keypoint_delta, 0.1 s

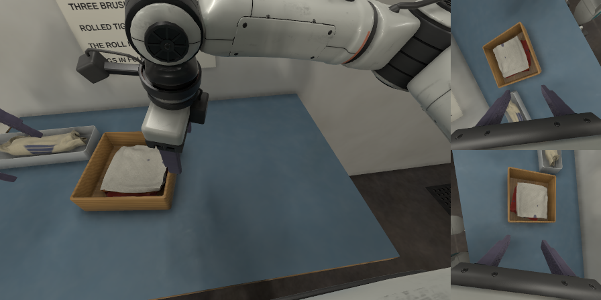R -91 307 267, -15 96 25, 12 -23 96, 84. L -404 306 248, 12 95 29, -20 31 -93, 83. Base. Head -10 50. Camera 519, 0 76 64, 100 0 0

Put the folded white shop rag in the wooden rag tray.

R531489493493501491514499509 L484490484480504500512493511 E499500
